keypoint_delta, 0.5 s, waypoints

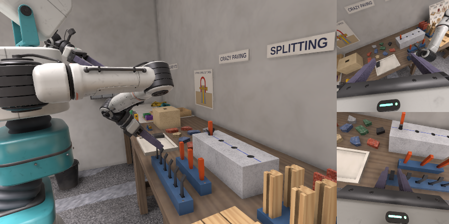R -62 300 830, 67 71 21, 30 0 -96, 32. L -315 -34 982, 81 59 3, 0 5 -100, 128. Base. Camera 399, -1 19 98, 100 7 0

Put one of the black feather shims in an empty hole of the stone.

R500496500507501477493501523
